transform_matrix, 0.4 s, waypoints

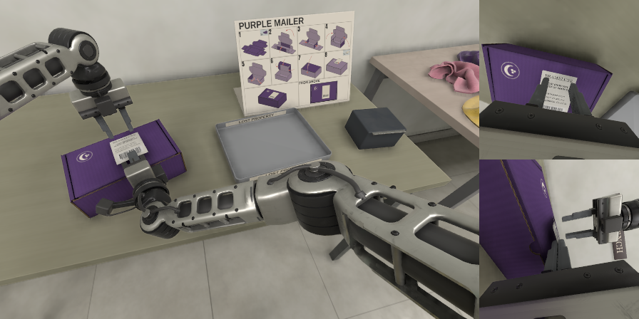R 473 260 104, 83 55 -9, 8 5 100, 0. L 553 315 122, 0 0 -100, 55 -83 0, 40. Base. Head 0 50. Camera 117 0 516, 65 0 -76, 0 -100 0
right matrix: -0.554 0.077 0.829 0.473 0.833 0.054 0.551 0.260 -0.002 0.996 -0.094 0.104; gripper: 0.000
left matrix: 0.834 0.552 -0.005 0.553 0.553 -0.834 0.001 0.315 -0.003 -0.003 -1.000 0.122; gripper: 0.040
base: 0.000 0.000 0.000
head: 0.001 0.869

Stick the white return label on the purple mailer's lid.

right matrix: -0.552 0.143 0.822 0.471 0.834 0.097 0.543 0.259 -0.002 0.985 -0.173 0.100; gripper: 0.014
left matrix: 0.834 0.552 -0.003 0.550 0.552 -0.834 0.000 0.313 -0.002 -0.002 -1.000 0.093
